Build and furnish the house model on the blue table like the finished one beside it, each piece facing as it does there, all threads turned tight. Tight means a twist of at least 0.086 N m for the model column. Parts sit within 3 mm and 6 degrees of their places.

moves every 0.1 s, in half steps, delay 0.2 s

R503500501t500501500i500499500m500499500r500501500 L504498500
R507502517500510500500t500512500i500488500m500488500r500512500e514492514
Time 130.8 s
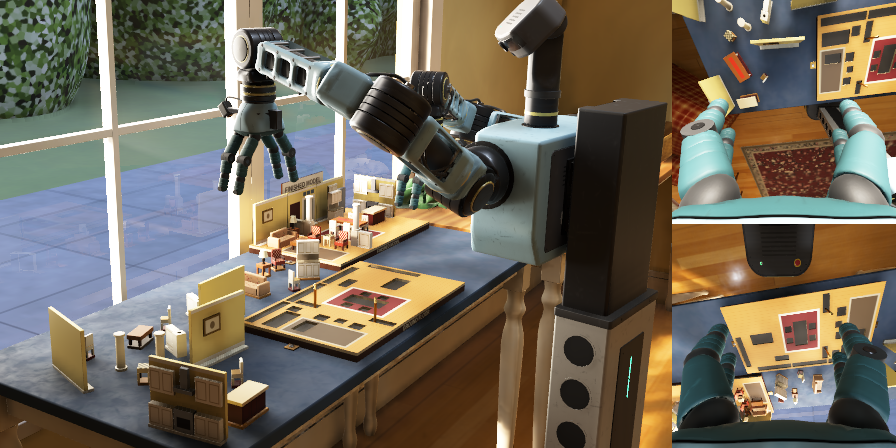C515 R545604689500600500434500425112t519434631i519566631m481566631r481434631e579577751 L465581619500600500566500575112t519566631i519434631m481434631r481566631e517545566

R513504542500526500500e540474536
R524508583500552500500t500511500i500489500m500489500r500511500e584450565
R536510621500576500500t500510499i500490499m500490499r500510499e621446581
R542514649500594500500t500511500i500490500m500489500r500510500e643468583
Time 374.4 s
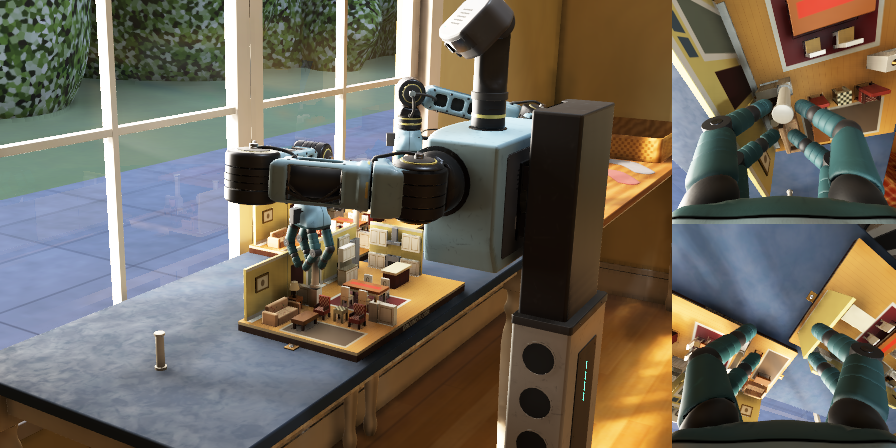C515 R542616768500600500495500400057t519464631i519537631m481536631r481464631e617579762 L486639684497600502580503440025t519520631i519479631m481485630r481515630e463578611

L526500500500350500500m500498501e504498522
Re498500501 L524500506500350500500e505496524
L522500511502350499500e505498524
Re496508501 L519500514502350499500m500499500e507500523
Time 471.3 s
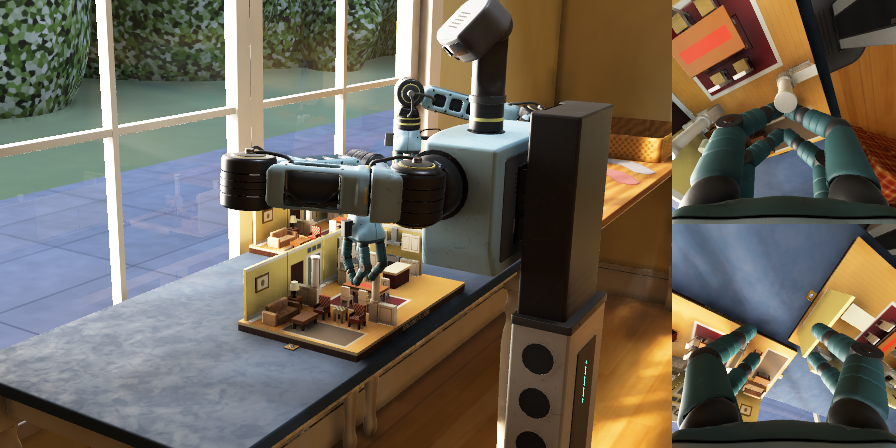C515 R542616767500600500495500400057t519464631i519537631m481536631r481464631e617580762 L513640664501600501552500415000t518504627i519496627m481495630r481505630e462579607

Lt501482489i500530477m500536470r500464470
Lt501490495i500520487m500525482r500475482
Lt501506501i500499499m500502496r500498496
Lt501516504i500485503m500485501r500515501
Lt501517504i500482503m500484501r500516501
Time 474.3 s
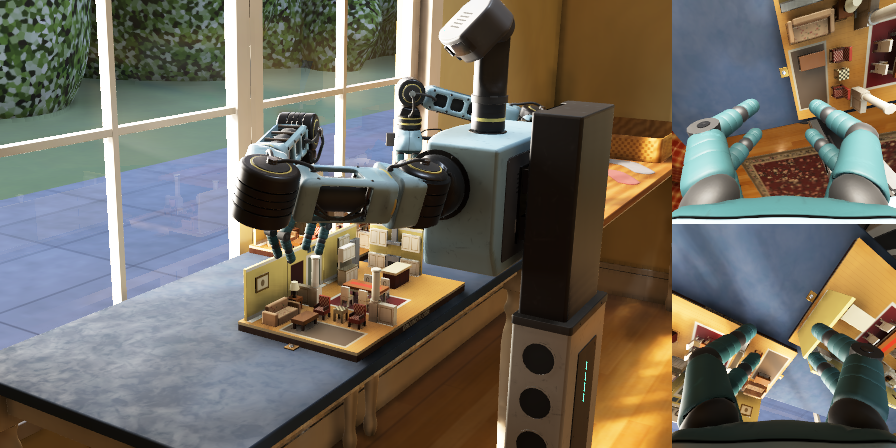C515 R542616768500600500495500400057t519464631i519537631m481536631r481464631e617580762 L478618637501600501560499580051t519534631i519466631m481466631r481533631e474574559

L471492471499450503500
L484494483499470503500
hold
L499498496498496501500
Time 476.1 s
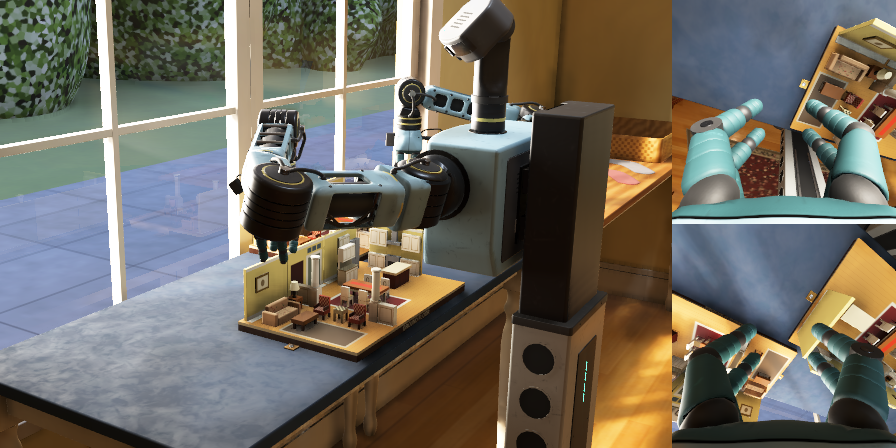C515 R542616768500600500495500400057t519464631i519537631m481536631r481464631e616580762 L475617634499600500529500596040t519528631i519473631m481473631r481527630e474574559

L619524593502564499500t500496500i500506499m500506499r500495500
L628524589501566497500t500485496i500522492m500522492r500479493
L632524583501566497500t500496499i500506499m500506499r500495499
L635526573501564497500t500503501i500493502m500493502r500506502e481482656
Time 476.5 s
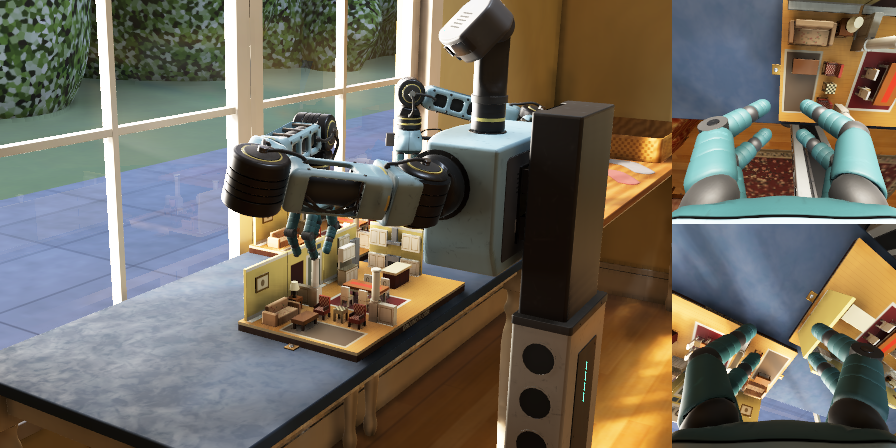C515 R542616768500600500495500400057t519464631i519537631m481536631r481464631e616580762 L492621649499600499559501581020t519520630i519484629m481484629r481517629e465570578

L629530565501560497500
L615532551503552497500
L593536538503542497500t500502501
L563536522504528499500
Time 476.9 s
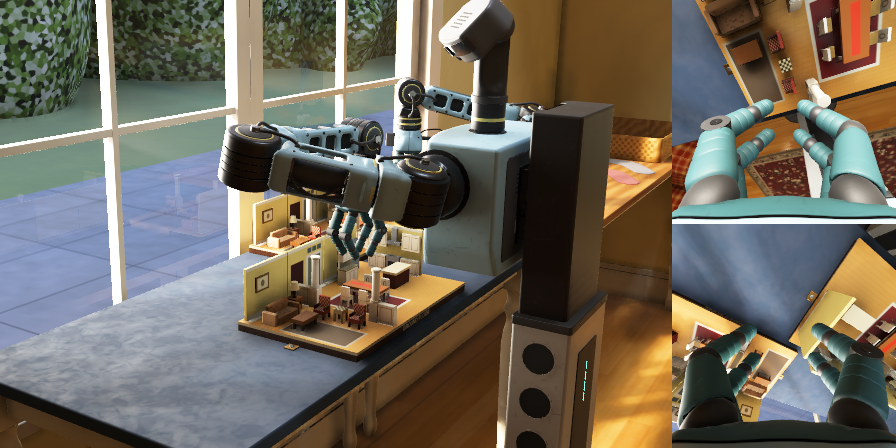C515 R543616768500600500495500400057t519464631i519537631m481536631r481464631e616580762 L513625661499600499583501556028t519522630i519479630m481479630r481521631e463567604

L535536512502516499500
L514524503502508499500
L506514500
hold
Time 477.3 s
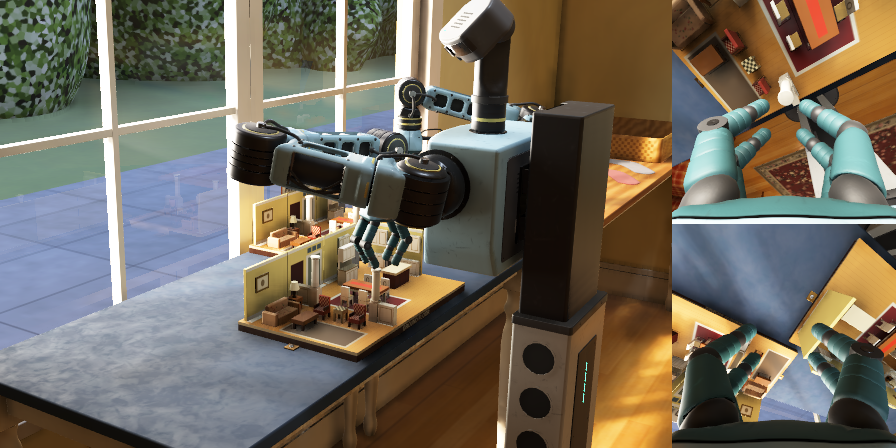C515 R543616768500600500495500400057t519464631i519537631m481536631r481464631e616580762 L521631664499600500589501545030t519523631i519477631m481477631r481523631e465569614

hold
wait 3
L499498496
hold
L499498496
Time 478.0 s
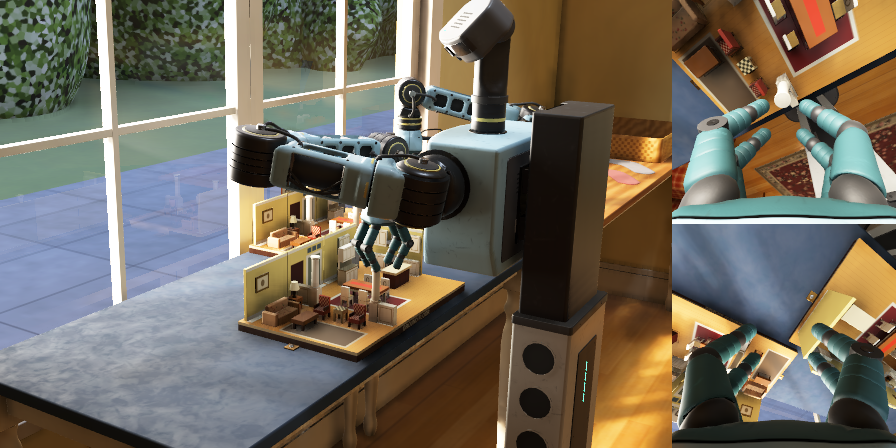C515 R543616768500600500495500400057t519464631i519537631m481536631r481464631e616580762 L522632664500600500590500544030t519523631i519477631m481477631r481523631e464570614

hold
hold
L500518496
L500536496
L500546496
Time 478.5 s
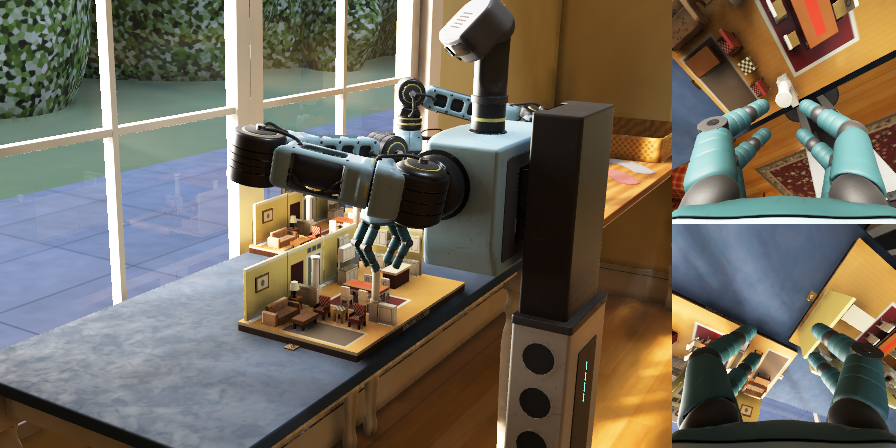C515 R543616768500600500495500400057t519464631i519537631m481536631r481464631e616580762 L521632664500600500590500544030t519523631i519477631m481477631r481523631e464570614

L500542496
L500528496
hold
hold
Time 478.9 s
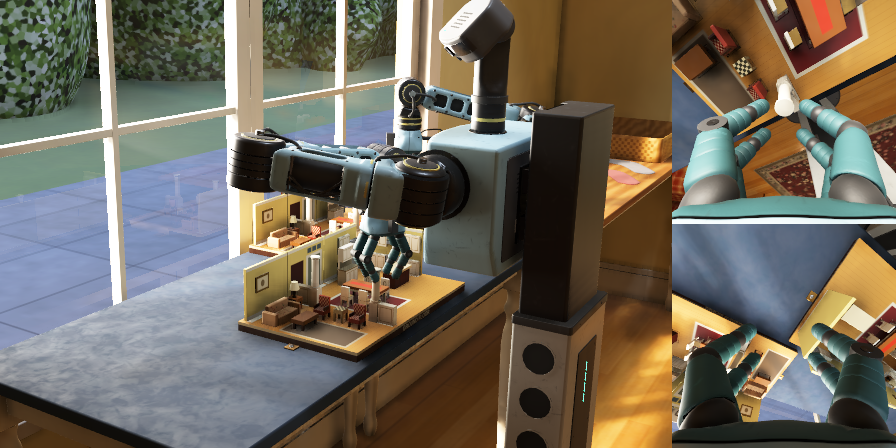C515 R542616768500600500495500400057t519464631i519537631m481536631r481464631e616580762 L521639664500600500590500544030t519523631i519477631m481477631r481523631e464574614

Lt500495500i500504500m500504500r500496500
hold
Lt500495500m500504500r500495500
Lt500495500i500504500m500504500r500496500
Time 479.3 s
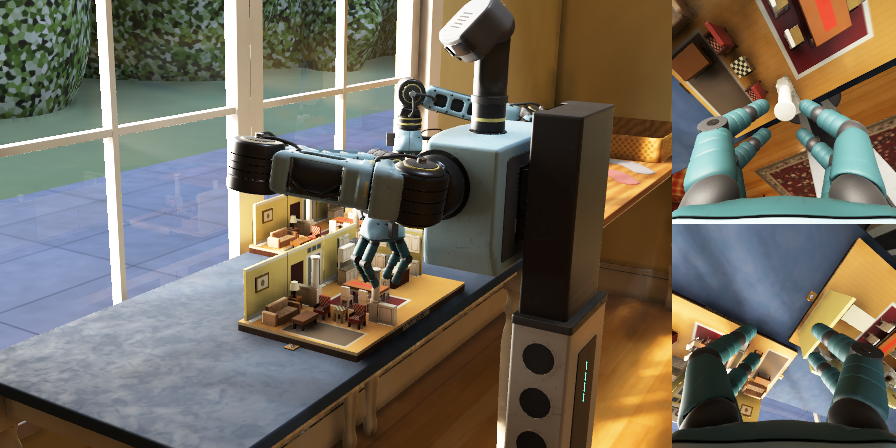C515 R543616768500600500495500400057t519464631i519537631m481536631r481464631e616580762 L521640663500600500590500544027t519521631i519478631m481478631r481521631e464574614

Lt500495500i500504500m500504500r500496500
Lt500495500i500504500m500504500r500496500
Lt500495500i500504500m500504500r500496500
Lt500500499i500504500m500504500r500496500
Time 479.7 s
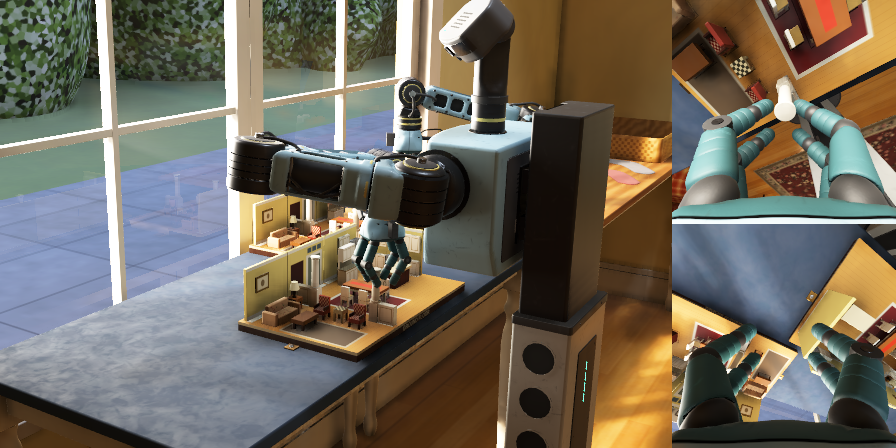C515 R543616768500600500495500400057t519464631i519537631m481536631r481464631e616580762 L521640663500600500590500544017t519515631i519483631m481483631r481517631e464574614

L499500498t500501499i500504500m500504500r500496500
Li500501500m500504500r500498500
Li500499500m500504500r500501500
Lm500504500
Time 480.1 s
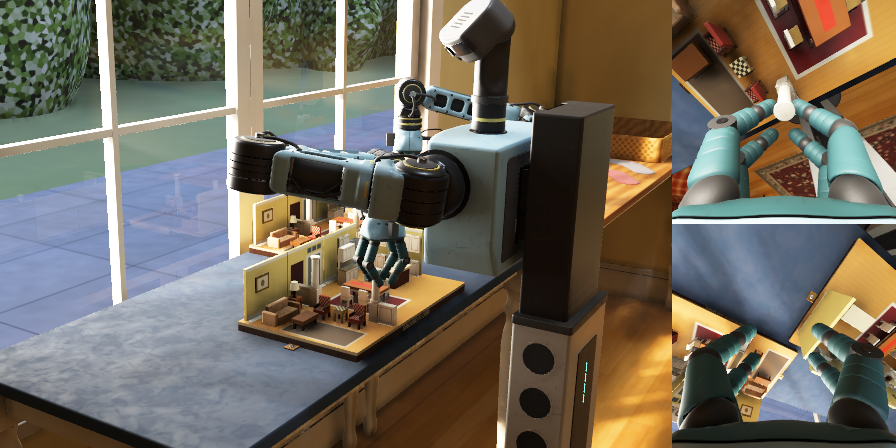C515 R543616768500600500495500400057t519464631i519537631m481536631r481464631e616580762 L521640664500600500590500544014t519516631i519486631m481487631r481512631e464574614

Li500501500m500499500r500500501
Lt500489496i500517493m500515493r500483493
Lt500479490i500532482m500529482r500468481
Lt500472484i500540471m500537471r500461470
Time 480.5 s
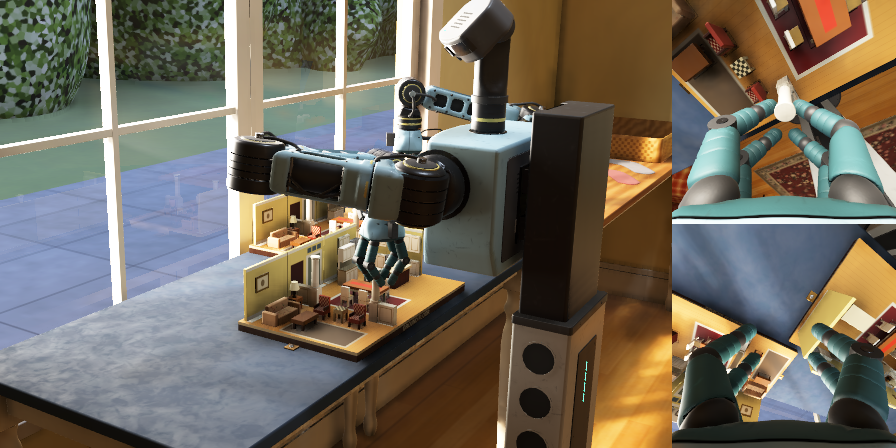C515 R543616768500600500495500400057t519464631i519537631m481536631r481464631e616580762 L521640664500600500590500544014t519516631i519486631m481490631r481513631e464574614

Lm500532473r500466473
Lm500532473
Lm500532474
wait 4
L500498500
hold
hold
L497498499500512500500
L497498497500522500500
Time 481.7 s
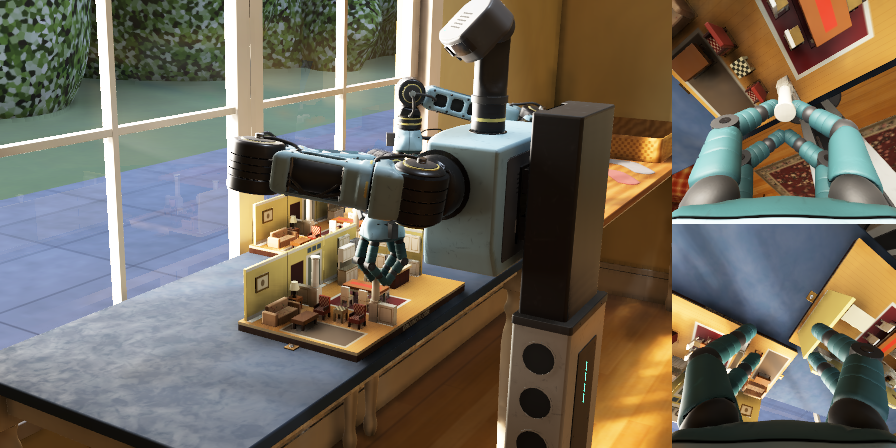C515 R543616768500600500495500400057t519464631i519537631m481536631r481464631e616580762 L521640664500600500590500544008t518513630i519489630m481496628r481506629e464574614

L495498498500532500500
L495498498502534499500
L497498497502526499500
L497498499
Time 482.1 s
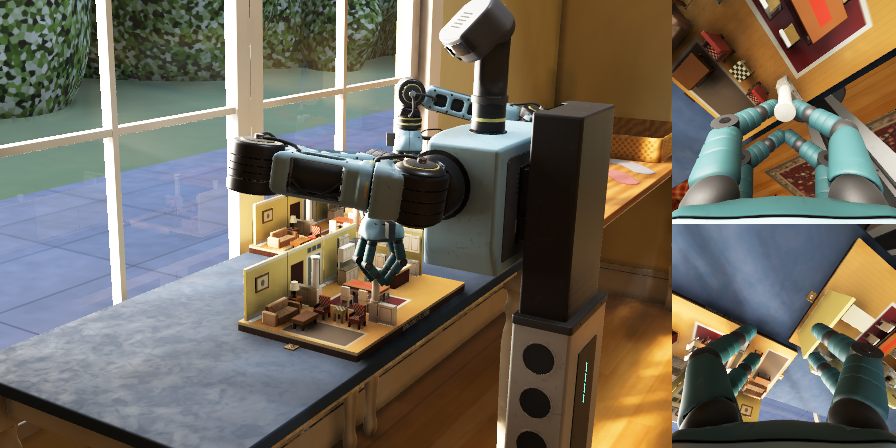C515 R543616768500600500495500400057t519464631i519537631m481536631r481464631e616580762 L520640663500600500595500531008t519513630i519489630m481496628r481506629e464574614

hold
L500498500500502500500
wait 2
Lt500486494i500522488m500518489r500481489
Lt501500500i500500501m500499500r500499500
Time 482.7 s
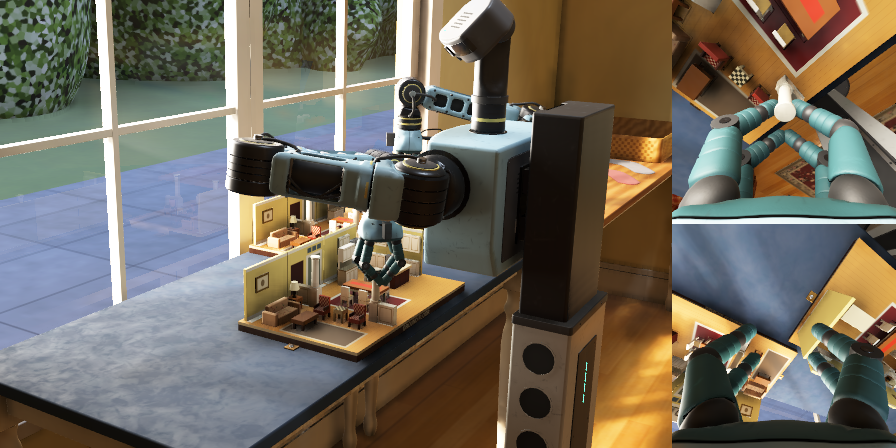C515 R542616768500600500495500400057t519464631i519537631m481536631r481464631e616580762 L520640663500600500597500525009t519513630i519489630m481496628r481506629e464574613

Lt500502500i500498500m500498500r500502500
Lt500504500i500496500m500496500r500504500
hold
hold
Lt499500500i500498500m500494501r500506501
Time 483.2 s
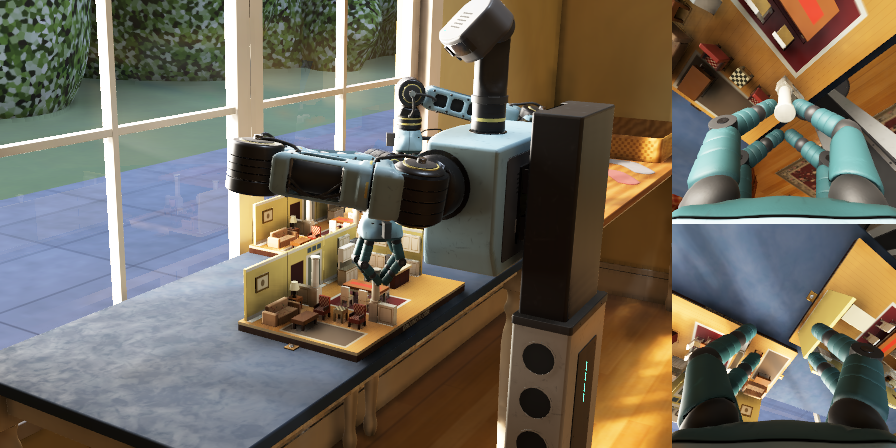C515 R542616768500600500495500400057t519464631i519537631m481536631r481464631e616580762 L520640664500600500597500525017t520517630i519485631m481492628r481509629e464574613

Lt499500501i500497500m500492502r500507501
L500484496t499501501m500492502r500507501
L501456497m500494502r500505501
L491436493500490500500m500496501r500503501
L475432486500470500500m500497501r500502501
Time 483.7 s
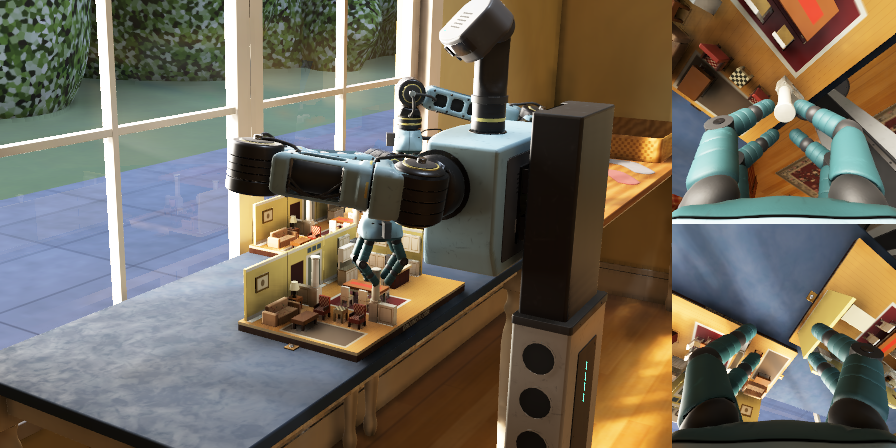C515 R542616768500600500495500400057t519464631i519537631m481536631r481464631e616580762 L520638664500600500597500525020t519518631i519482631m481485630r481516630e464573613

L452442476500442500500e495470433
L428454464500414500500e494476405
L409464455500392500500t500512500i500488500m500487500r500513500e500484388
L402470449500380500500t500515500i500485500m500484500r500516500
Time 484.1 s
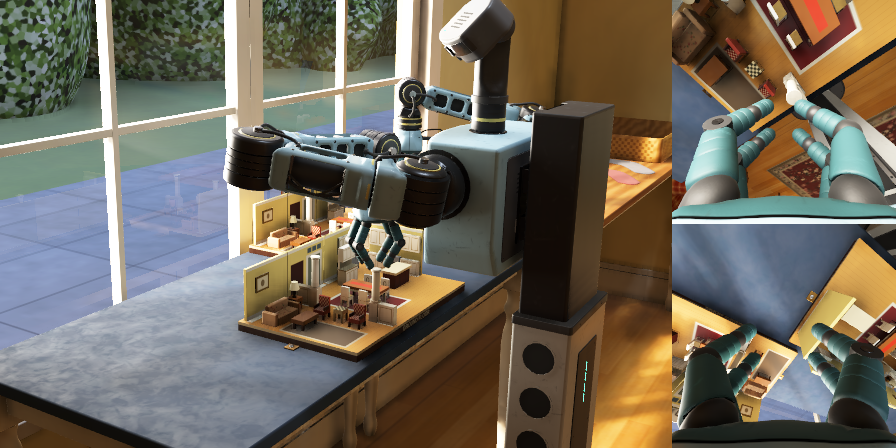C515 R543616768500600500495500400057t519464631i519537631m481536631r481464631e616580762 L515628661500600500590500544021t519518631i519482631m481482631r481518631e463568603

L400474443498374501500t500514500i500486500m500486500
L400476439498372501500t500507500
L402476434498370501500
L405476430498370501500
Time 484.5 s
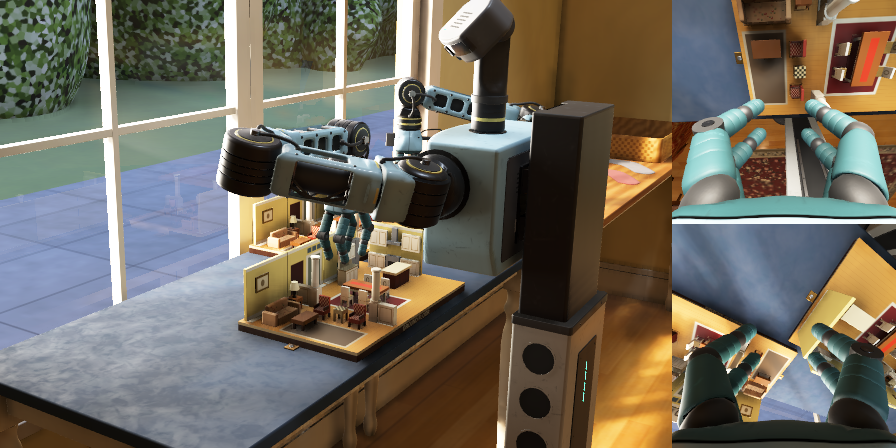C515 R542616768500600500495500400057t519464631i519537631m481536631r481464631e617580762 L499623653501600501543499590048t519532631i519469631m481468631r481532631e465568582

L410478426498372501500
L413478423499374503500e543516409
L421480426499382503500e544510422
L432482432498396501500e539512437
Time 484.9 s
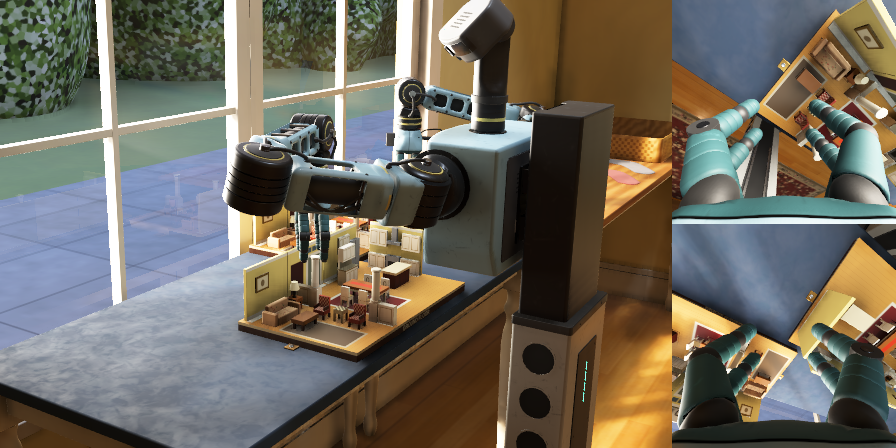C515 R542616768500600500495500400057t519464631i519537631m481536631r481464631e617580762 L484619642501600501471499596051t519534631i519467631m481467631r481534631e471571565

L446486446498416501500
L460490460498438501500
L474494474498460501500
L488496486
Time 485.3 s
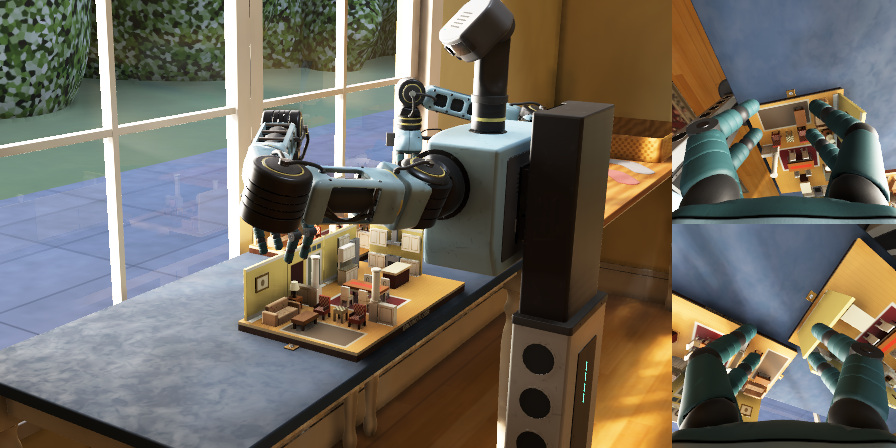C515 R542616768500600500495500400057t519464631i519537631m481536631r481464631e616580762 L472616632501600501423500564051t519534631i519467631m481467631r481534631e477573555

hold
hold
hold
hold
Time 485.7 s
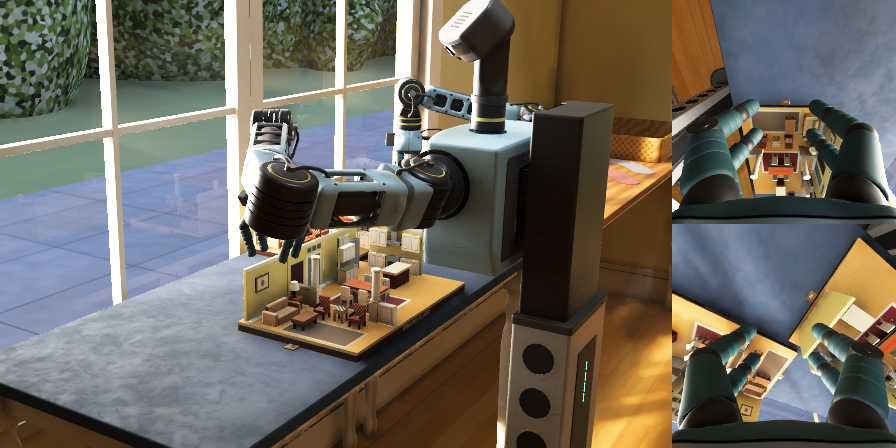C515 R542616768500600500495500400057t519464631i519537631m481536631r481464631e616580762 L470616629500600501416500554051t519534631i519467631m481467631r481534631e478574554

hold
hold
hold
L504500499
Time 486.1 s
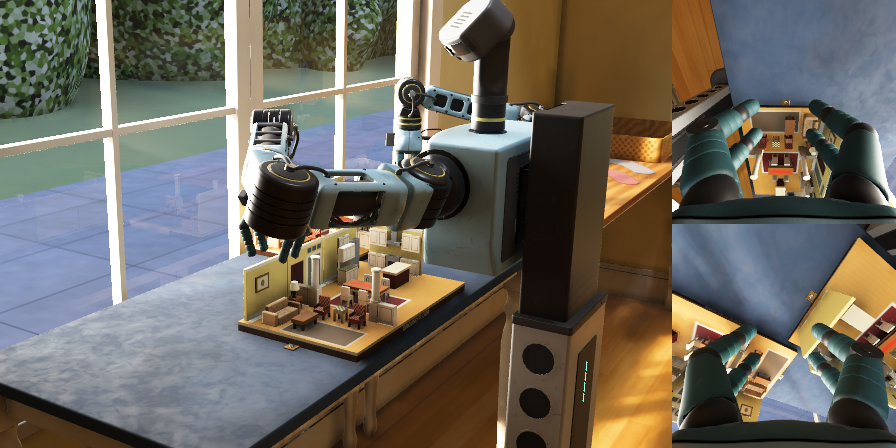C515 R542616768500600500495500400057t519464631i519537631m481536631r481464631e616580762 L470616629500600500416500554051t519534631i519467631m481467631r481534631e478574554

hold
hold
L501500497
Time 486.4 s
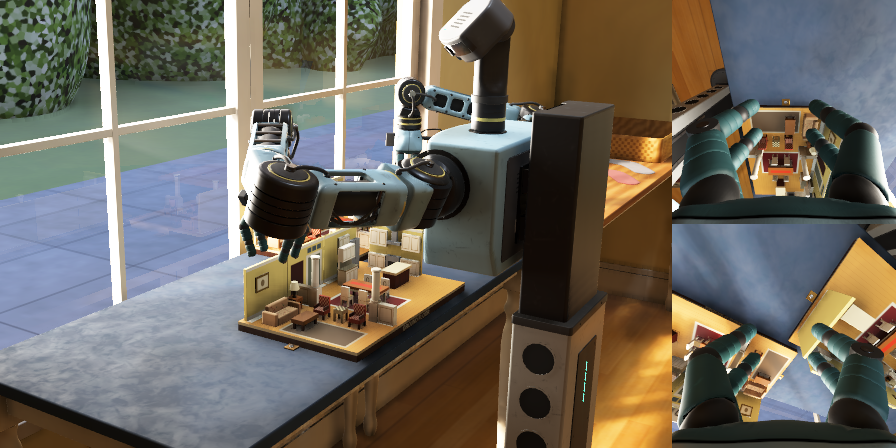C515 R542616768500600500495500400057t519464631i519537631m481536631r481464631e616580762 L470616629500600500416500554051t519534631i519467631m481467631r481534631e478574554

hold
hold
hold
hold
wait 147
done
